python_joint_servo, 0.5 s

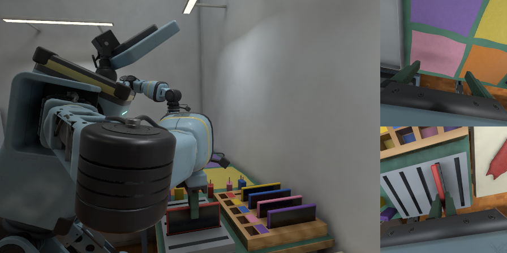R joints 103 67 -86 138 -100 88 -110, 347 -265 879, 1 0 -100, 1 -100 0, 10. L joints 5 115 20 125 108 -74 42, 387 373 983, 0 0 -100, 0 -100 0, 110. Torso joints 406. Base. Camera 242 -774 1176, 20 97 -13, 98 -20 -3
right.servo_j([1.797, 1.167, -1.502, 2.408, -1.752, 1.535, -1.915])
right.gripper.move(0.010)
left.servo_j([0.090, 2.010, 0.347, 2.181, 1.877, -1.292, 0.725])
left.gripper.move(0.110)
torso.move(0.406)
base.move(0.000, 0.000, 0.000)

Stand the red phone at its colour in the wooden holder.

right.servo_j([1.944, 1.125, -1.427, 2.377, -1.558, 1.639, -1.906])
right.gripper.move(0.007)
left.servo_j([0.083, 2.011, 0.347, 2.180, 1.875, -1.287, 0.725])
torso.move(0.407)
